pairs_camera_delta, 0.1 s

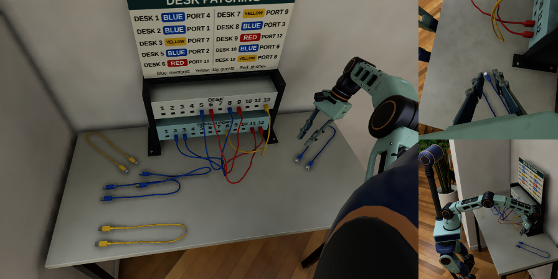R 363 -7 931, -37 74 56, -52 -66 54, 27. Base. Camera 820, 2 -64 -77

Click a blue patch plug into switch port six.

position x=+7 y=+11 z=+10 rotation rx=-0.3 ry=-5.6 rz=-6.4
